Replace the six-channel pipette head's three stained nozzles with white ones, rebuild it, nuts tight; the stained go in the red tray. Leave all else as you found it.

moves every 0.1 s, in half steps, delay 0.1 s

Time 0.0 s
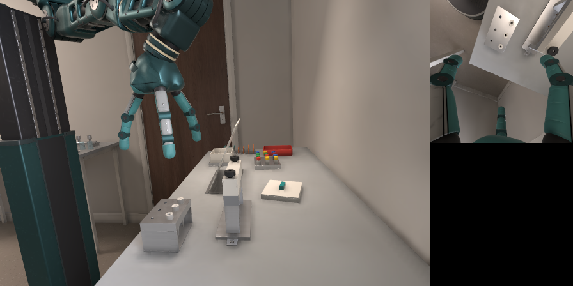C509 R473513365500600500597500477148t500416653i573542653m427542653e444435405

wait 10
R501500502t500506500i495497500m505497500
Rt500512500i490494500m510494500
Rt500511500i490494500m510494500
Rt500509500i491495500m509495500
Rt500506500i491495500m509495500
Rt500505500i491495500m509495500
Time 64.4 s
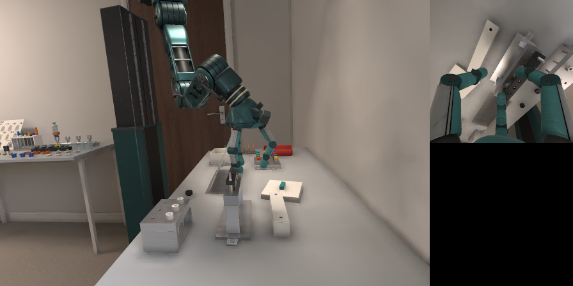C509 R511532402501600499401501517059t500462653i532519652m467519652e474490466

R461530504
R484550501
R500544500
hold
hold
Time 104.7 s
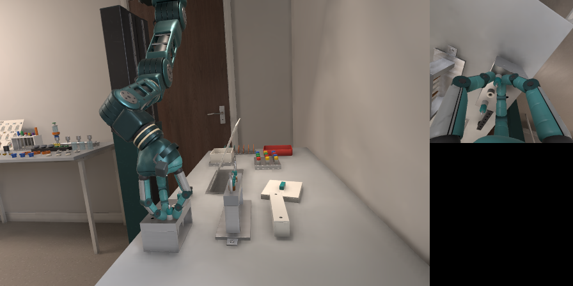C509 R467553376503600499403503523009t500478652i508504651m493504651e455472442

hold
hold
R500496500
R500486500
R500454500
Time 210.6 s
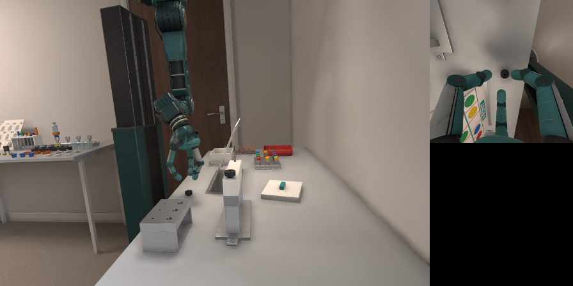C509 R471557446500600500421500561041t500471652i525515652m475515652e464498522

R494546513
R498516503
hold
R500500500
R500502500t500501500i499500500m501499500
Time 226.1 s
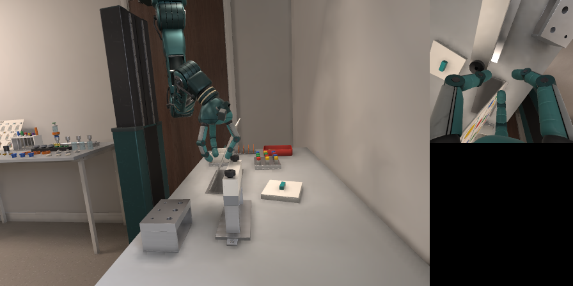C509 R500534425500600500405500531043t500472651i527515652m473516652e466499490

R538500480t500494502
R535500466498508499500t500490503
R536498455498524499500t500485505
R529498452497550501500t500483505
R514504473500580500500
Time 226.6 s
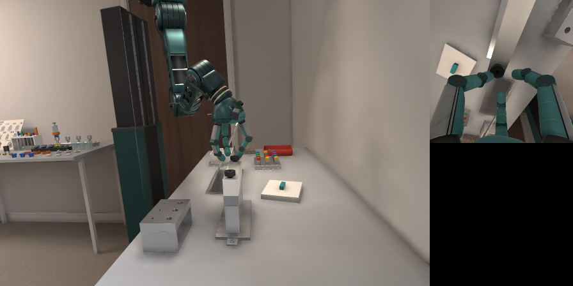C509 R509534420500600500409500542046t500468653i527515652m473516652e470497485

R505502493498576499500t500501499
R499496504498540499500t500505499
Rt500505499
hold
hold
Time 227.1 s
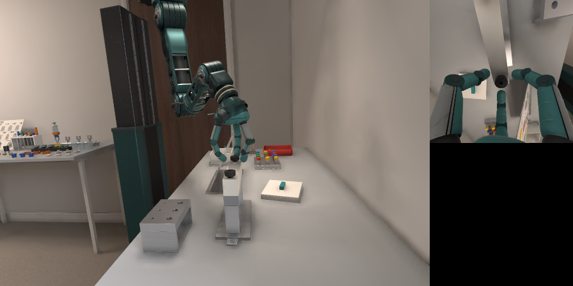C509 R509534419500600500434500575046t500468653i527515652m473516652e470498488

hold
hold
R499500502
R499500502
hold
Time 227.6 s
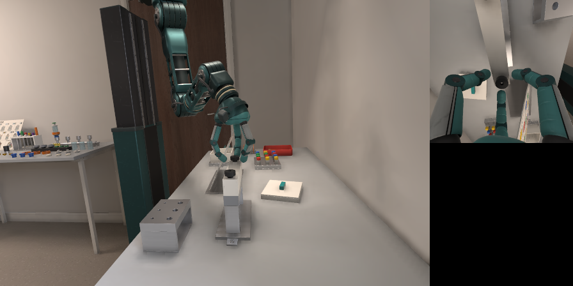C509 R509535418500600500433500575045t500468653i527515652m473516652e470498488

hold
R498500513500484500500
R492500526500468500500
R480500511500464500500
R470500484500464500500
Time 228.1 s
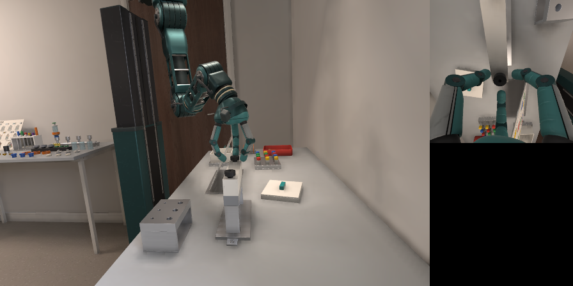C509 R508535421500600500423500564045t500468653i527515652m473516652e469498489

R465498476500462500500
R461500486500462500500
R461500500500466500500
R466500518500472500500t500502499
R486500534500484500500
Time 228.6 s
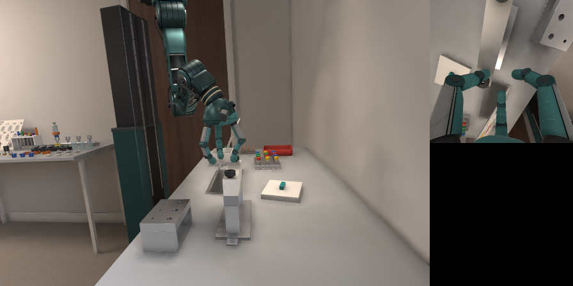C509 R499535418500600500407500535046t500468653i527515652m473516652e467498486

R508500542
R528500529
R542502510t500497501
R542502488t500495502
R538500470500504500500t500490503
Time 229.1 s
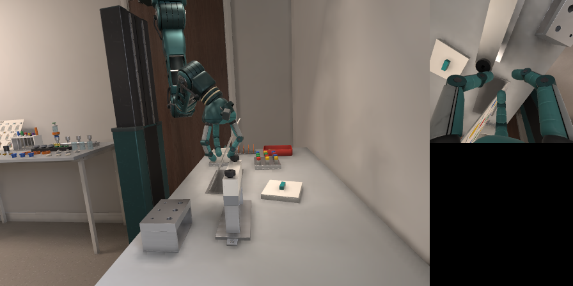C509 R503535425500600500405500531040t500477649i527515652m473516652e467498489

R535498456498516499500t500486504
R535498449497536501500t500483505
R520502460499566502500t500489503
R507502486500576500500t500500501
R499498502498518499500t500505499
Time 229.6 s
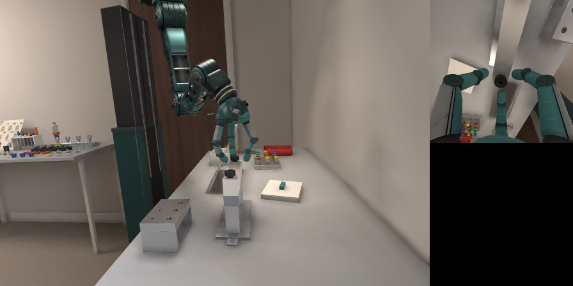C509 R510535417499600501420499561049t500463654i527515652m473516652e470497486

R499496509498442499500
R499498504498404499500
R502500497498396499500
R502502494500396500500
R501500496501406498500
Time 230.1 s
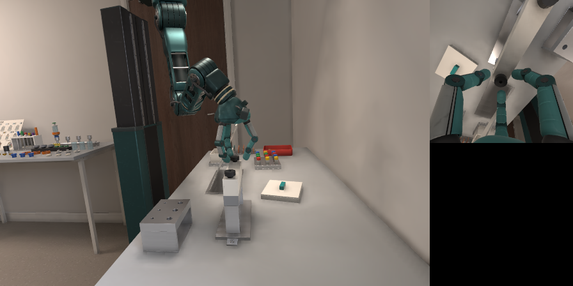C509 R509535418500600499400500505046t500468653i527515652m473516652e471495478

R500498500501446498500
R499498502500488500500
hold
hold
hold
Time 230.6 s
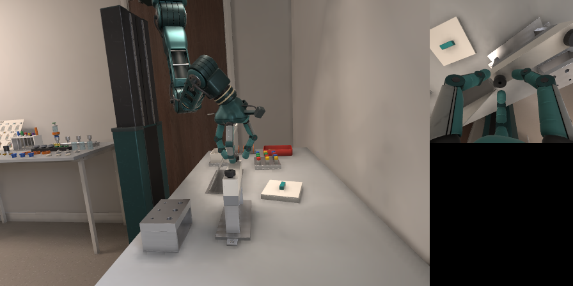C509 R509534418500600500404500474046t500468653i527515652m473516652e472494474

hold
R500500500500502500500t500507499i495497500m504498500
R502500501500504500500t500512499i491495500m509495500
Rt500513500i490494500m510494500
Rt500511500i490494500m510494500
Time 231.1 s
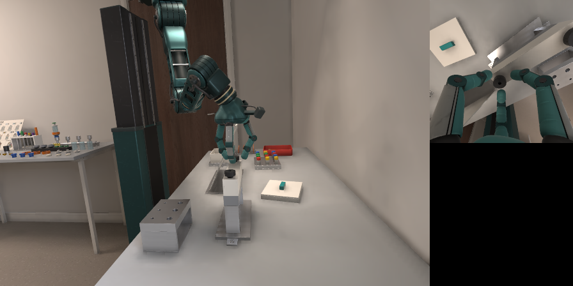C509 R510535418500600500403500476032t500477652i521512653m478513652e472494474

Rt500507500m508496500
R498500499t500510494i487492492m514492492
Rt500522486i475485480m528484479
R498500499500506500500t500530478i467481469m537479467
R500498500500540500500t500525484i474485479m530482476
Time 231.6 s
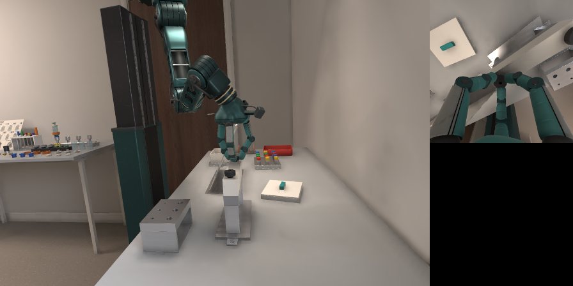C509 R509535418500600500403500476017t500482652i512507650m484509651e472494475

R500498500500576500500t500521488i479488485m525485483
R500496500499594502500m524485483
R501496498497598501500
R501498498498598499500t500523487i478487484m526484481
R502496497498592499500t500525485i474485480m530482477
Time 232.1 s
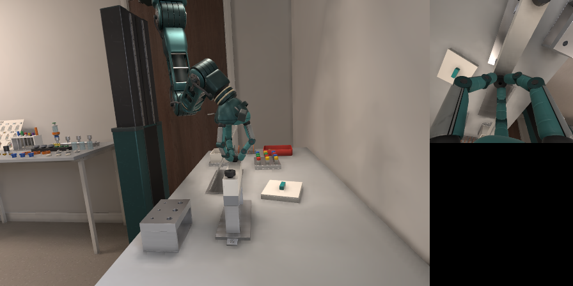C509 R509535418500600500412499547017t500482651i512507650m484509651e470497486

R502496497498558499500t500528482i471483476m533480473
Rt500529481i470482474m534479470
R503496495
Rm534479471
R501500498500500500500
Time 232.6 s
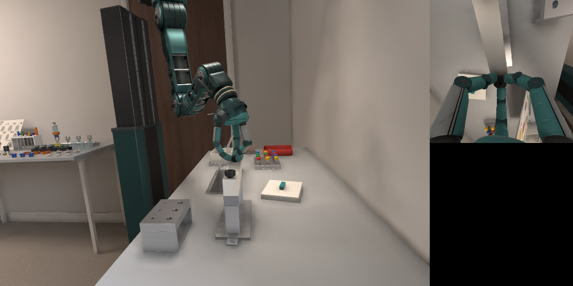C509 R509535419500600500433500575017t500482651i512507650m484509651e470498488

hold
R501500498
Ri471482475m534479471
R501500498500500500500i471482475m534479471
Ri471482475m534479471
Ri471482475m534479471
Ri471482475m534479471
Rt500528483i472482477m532479473
Rt500514493i485491491m517489490
R503496495502496501500t500499500i499500500m501500500
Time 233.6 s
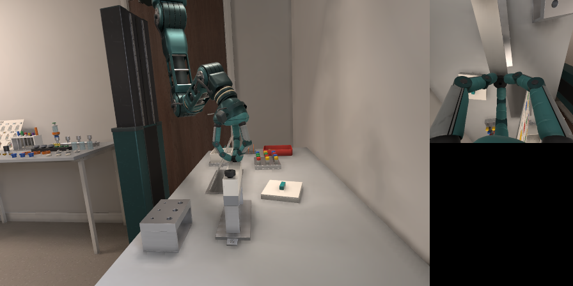C509 R509535419501600500434501575017t500482651i512507650m484509651e470498489

R503496495501494503500i501500500m499500500
Rt500499500i501500500m499500500
R504498498500472500500t500498500i501500499m500500499
R503500499500434500500t500497500i501501499m500500499
R500500500502406501500t500499500
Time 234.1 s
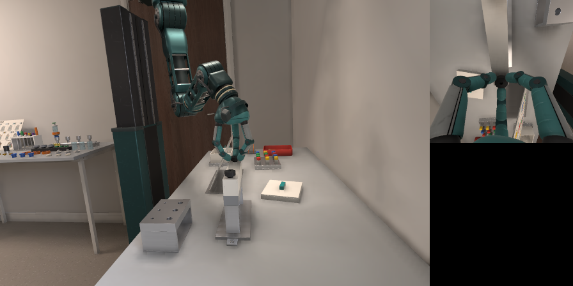C509 R510535418500600499418500558024t500479651i516509651m481511652e470497486

R498500499502396501500i500500499m500500499
R499500497501396498500t500499500i501501500
R500500500501398498500t500499500
R500500500501426498500
R500500500501472498500t500499501i503502501m499500501
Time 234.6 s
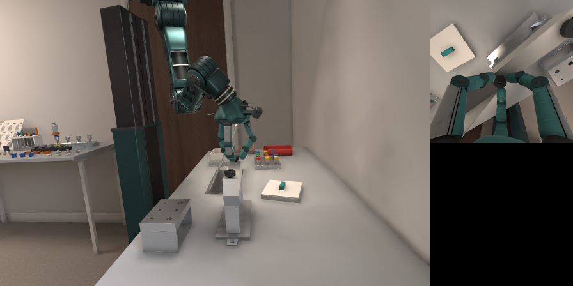C509 R510535418500600499403500474026t500478651i517510650m481511651e472494474

R500500500502500501500t500498501i504502502m498501501
Rt500498501
Ri503502501
R502500501500502500500t500498501m499501501
Rt500499500
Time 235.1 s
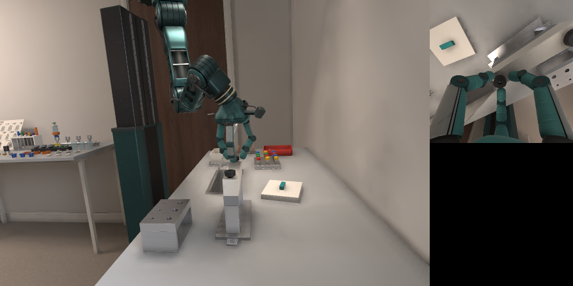C509 R510535418500600500403500474032t500476652i521512652m479512652e472494474

Rt500501500
Rt500506500i495497500m505497500
R499500502500502500500t500512500i490495500m510494500
Ri490494500m511494500
Rt500503498i496498498m505497497
Rt500515490i483490488m520488486
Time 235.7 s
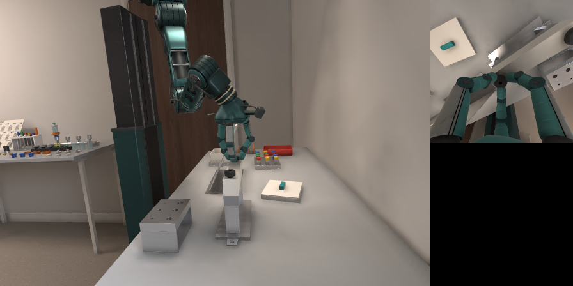C509 R510534418500600500403500475020t500482654i515509653m483510654e472494474

Rt500527482i471483475m533481472
R500500500500518500500t500531479i467481471m537479468
R498498499500548500500t500524485i474485480m531482476
R498496499498566499500t500520489i479488486m527484481
R500496500498572499500
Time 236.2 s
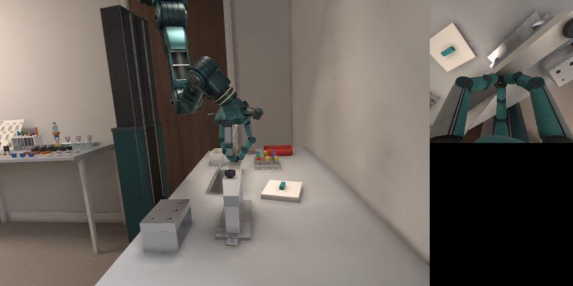C509 R510535418500600501400500498016t500484651i513507650m484509652e471495479

R500498500498574499500m527484480
R500498500499574502500
R500496500499574502500
R501498498498574499500
R501496498498554499500
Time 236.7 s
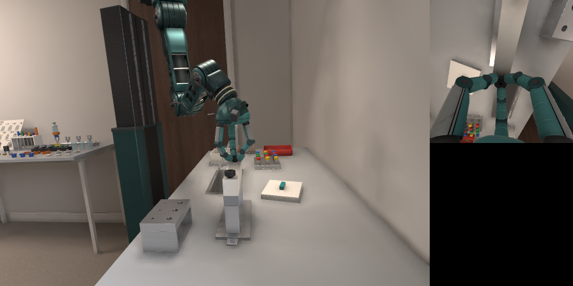C509 R509535418500600501421499562017t500484651i513507650m484509652e470498487

R503496499498524499500t500521488i477487484m529482478
Rt500524485i474485480m532480474
R504496498500500500500t500527483i470483476m535479470
Rt500528481i469482474m537478468
R500500500500500500500m537478468
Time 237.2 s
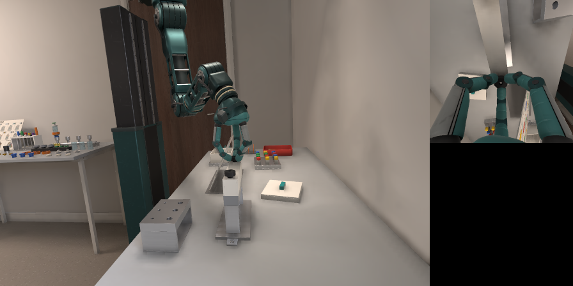C509 R509535418500600500434500575016t500484651i513507650m484509652e470498488

Rm537478468
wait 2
Ri469483475m537477468
Rt500516491i481490488m523486485
R503496499500498500500t500502499i498499499m503498499
R503496499500496500500t500499500i501500500m499500500
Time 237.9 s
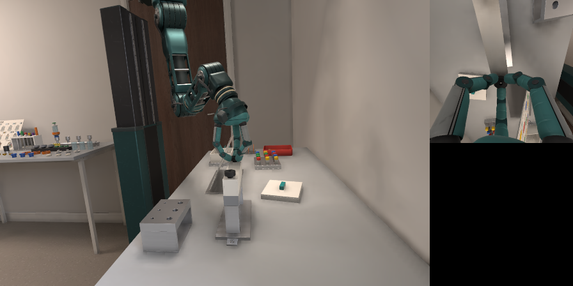C509 R509535418500600500434500575017t500484651i513508650m483510652e470498488

Rt500499500i501500500m499501500
R503498499500480500500t500499499i501500499m499501499
R503500499500442500500t500498499i501501499m499501499
R500500500500412500500t500497500i502501500m498501500
R498500499500400500500i502501499m498501500
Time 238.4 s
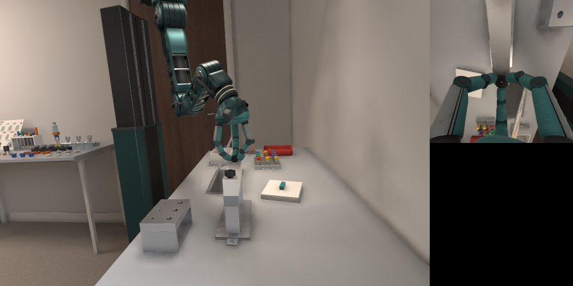C509 R510535418500600500410500544024t500480650i516509650m480511652e470497484

R498500499500398500500i501501500
R498500499500398500500t500498501i503501501
R501500498500418500500t500497501i503502502
R501500498500464500500t500497501i503502502
R500500500500498500500m499501501
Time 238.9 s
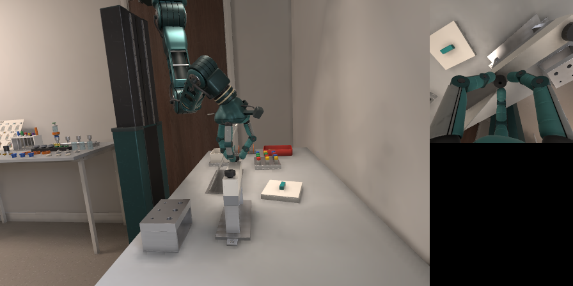C509 R510535418500600499404500472030t500477652i520511652m479512652e472494474

Rt500498501i502501501
hold
hold
hold
hold
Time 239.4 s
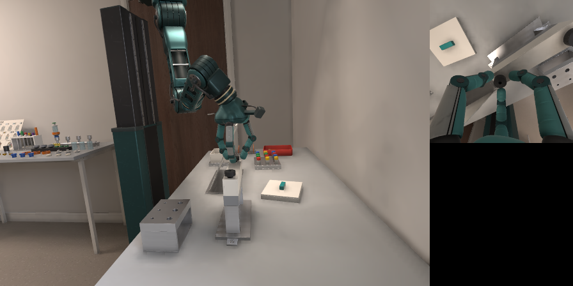C509 R509535418500600500403500474033t500475653i521512653m478513653e472494474

hold
R501498503
R499498504
hold
hold
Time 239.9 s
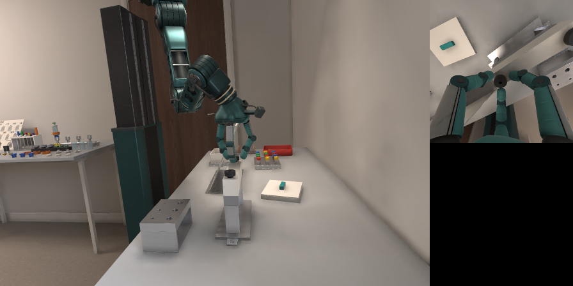C509 R509534419500600500403500474033t500475653i522512653m478513653e472494475

hold
Rt500505500i495497500m505497500
R500500500500502500500t500511500i490494500m510494500
Ri492495500m509495500
Rt500508496i490494494m511494494
Rt500519488i478487483m524486482
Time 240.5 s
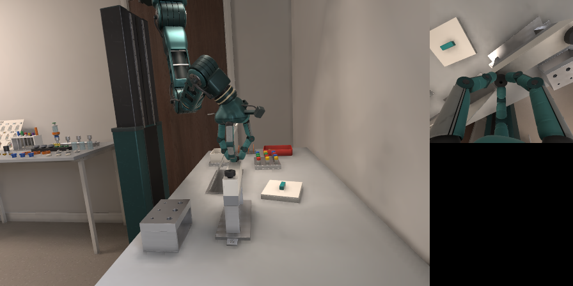C509 R510535419500600500403500475019t500481653i515508652m484509653e472494475

R501500498500506500500t500527482i469482473m533481472
R501498498500540500500t500522488i475485482m526485481
R499496497500576500500t500523486i472484479m529483478
R498496499500594500500t500526484i469482475m532481474
R498496499498598499500t500521487i474485481m527484480
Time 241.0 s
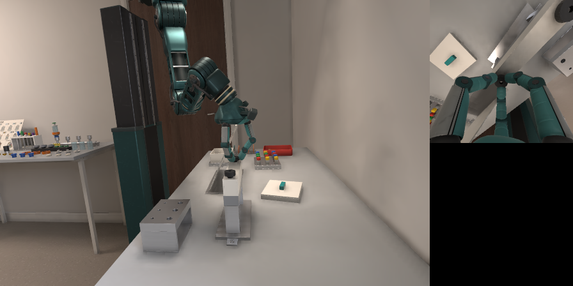C509 R510535419500600501402499521017t500483651i514508651m485509651e471496481

R498496499497598501500t500522487
R500496500497592501500t500521488
R501496498498558499500
Rt500524486i471483477m531482476
R501496498500504500500t500527483i468481473m534480471
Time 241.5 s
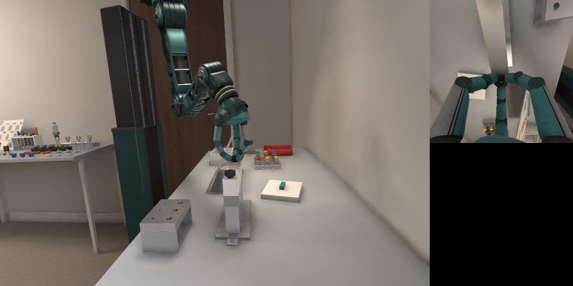C509 R509535418500600500433500574017t500484651i513508651m484509652e470498488

Rt500528482i467481471m536479469
Rt500527482
Rt500521487i473485480m529483478
Rt500507497i490494495m511494495
R502496501500498500500t500499500i501500500m500500501
Rt500499500m499500500
R502498501500492500500t500498499i501501499m499500499
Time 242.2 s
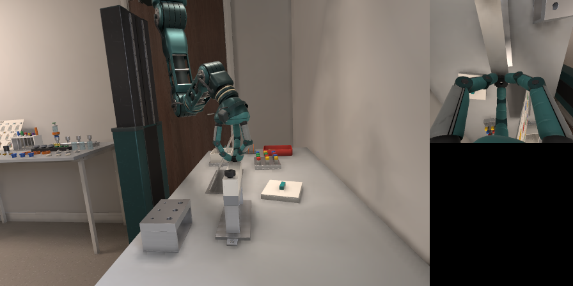C509 R510535418500600500432500574020t500482651i515509652m482510653e470498488

R499500502500460500500t500498500i501501499m499501499
R499502502500422500500t500496500i502501499m497501499
R499502502502402501500i502501500
R498500499502398501500t500499500
R499500497501396498500t500499500i502501500
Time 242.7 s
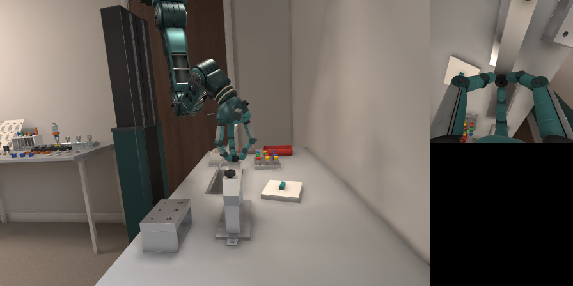C509 R510534419499600500403499525027t500478651i518510651m480512652e471496481

R501500498501404498500t500498501i503502501m499500501
R500498500500446500500t500497501
R500500500500488500500
Rt500498501i502501501m499500500
R499500502500504500500
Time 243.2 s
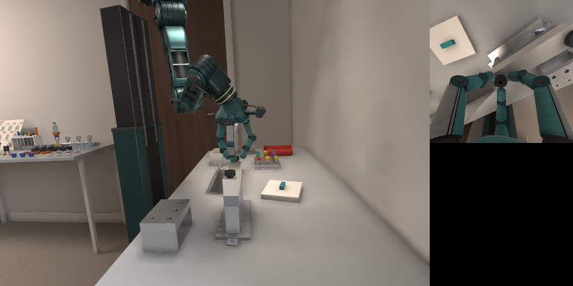C509 R510535418500600500404500473032t500476652i521512652m479512652e472494474

hold
hold
Rt500503500i498499500m502499500
R500500500500502500500t500509500i493496500m507496500
Rt500512500i490494500m510494500
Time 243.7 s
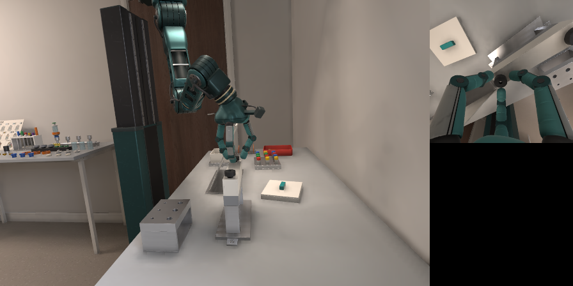C509 R510535418500600500403500475031t500476653i521512653m479512652e472494475

Rt500506500i495497500m505497500
Rt500508495i490494494m511494494
R500500500500506500500t500520487i476486482m525485481
R501500498500530500500t500524485i473485479m529483478
R501498498500556500500t500522487i476486482m526485481
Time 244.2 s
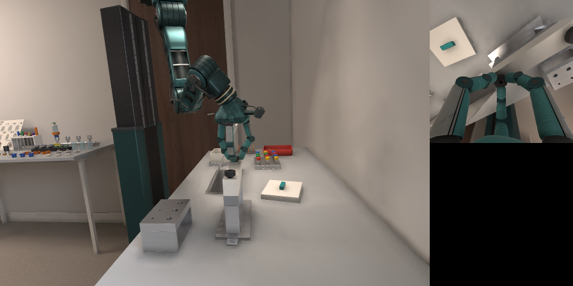C509 R510535419500600500402500479018t500482652i514508651m484509652e472495476

R500496500500570500500t500524485i473484479m529483478
R498498499500574500500t500526483i470482475m532481474
R498498499498574499500t500528481i467481471m535480469
R499496502498576499500t500527482i468481472m536479468
R499496504499576502500t500526483i469482473m537478468
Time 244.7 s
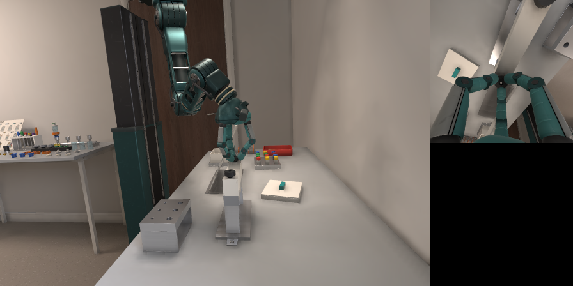C509 R510535418500600500409500542016t500485650i512507650m483510652e470497485

R502496504499570502500t500526484m536479469
R502496504498546499500
hold
hold
hold
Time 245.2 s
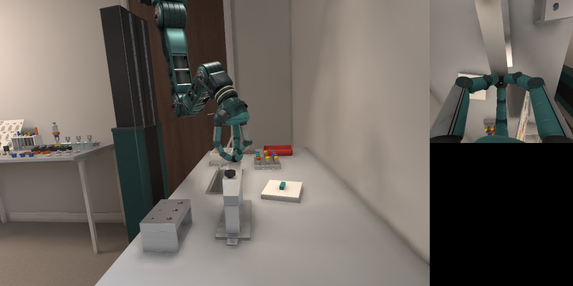C509 R509535418500600500433500574016t500485650i512507650m483510652e470498488

Rt500513493i483491489m521487487
R502498504t500499500i499500500m501500500
Ri501500500m499500500
R502500504t500499500i501500500m499500500
Rt500499499i501500499m499500499
Rt500498500i501501499m499501500
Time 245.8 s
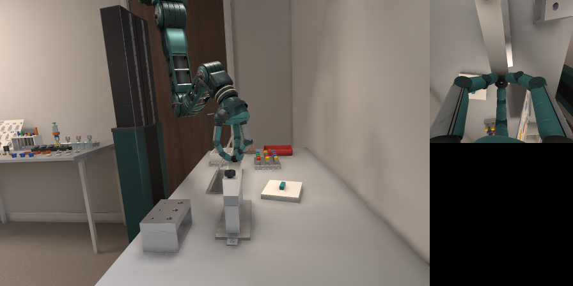C509 R510535418501600500433501574022t500483650i516509651m480511652e470498488

Rt500489501i509505500m493504500
R501496503t500483502i517510501m488507500
R499478502t500480502i521512501m485509500
R499456497t500482501i517510501m485509500
R497432486500492500500
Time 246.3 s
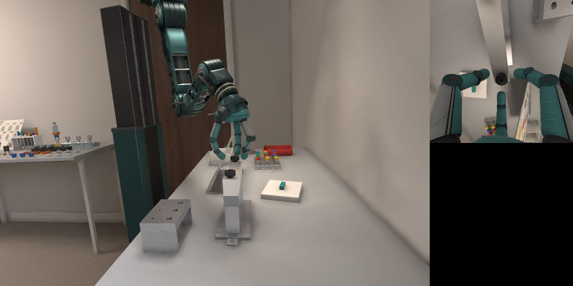C509 R510530418501600500433501574063t500461652i536521652m466520652e471498487

R495412475502484501500t500494500
R494404462502476501500i501501500m498501500
R493412457500472500500t500499500
R494446469500480500500
R497480491
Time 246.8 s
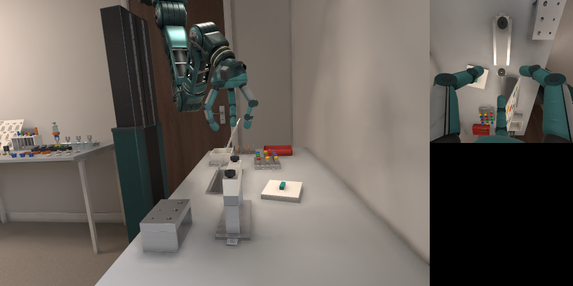C509 R508509410500600500420500560074t500455652i540523652m461523652e475492470

hold
R501500503
hold
hold
hold
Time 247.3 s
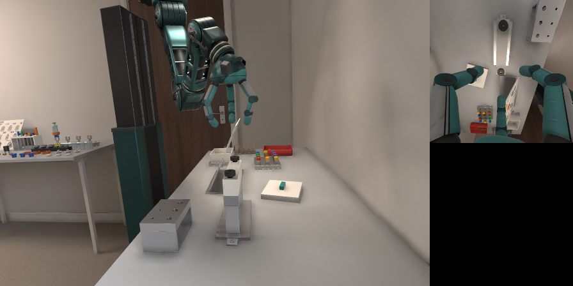C509 R508509410500600500420500560074t500455652i540523652m461523652e475491470

R501502498
hold
hold
hold
hold
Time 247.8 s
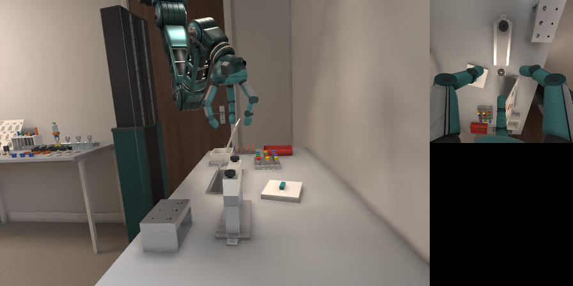C509 R508509410500600500420500560074t500455652i540523652m461523652e475491470

hold
hold
hold
hold
hold
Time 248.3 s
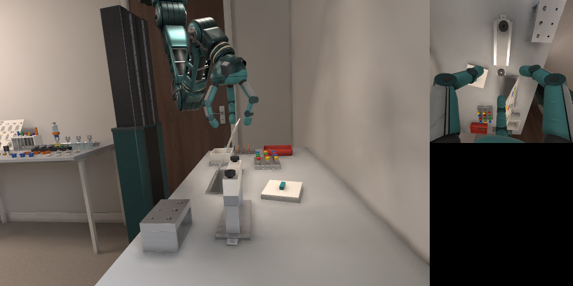C509 R508509410500600500420500560074t500455652i540523652m461523652e475491470

hold
hold
hold
hold
hold
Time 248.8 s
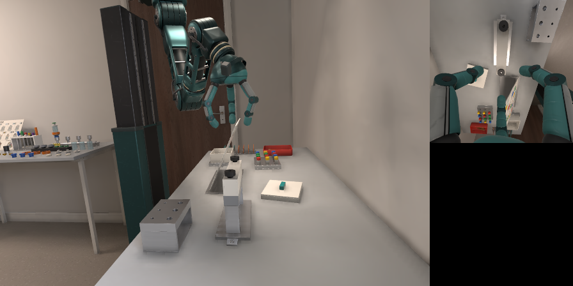C509 R508509410500600500420500560074t500455652i540523652m461523652e475491470

done
